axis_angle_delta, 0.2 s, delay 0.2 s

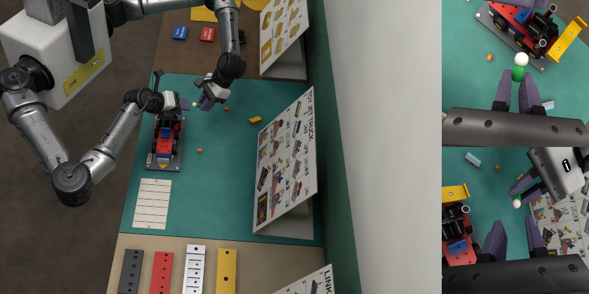R 440 47 1001, 41 71 -57, 68 18 71, 30. L 478 129 958, -32 -45 -84, -82 57 1, 15. Base. Camera 1046 -914 2194, -27 57 -78, 88 48 5

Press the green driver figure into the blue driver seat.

right position: 0.0 0.0 0.0
left position: -1.3 -1.8 0.9; rotation: -0.29 0.13 0.95 4.6; gripper: 0.7
base: 0.0 0.0 0.0
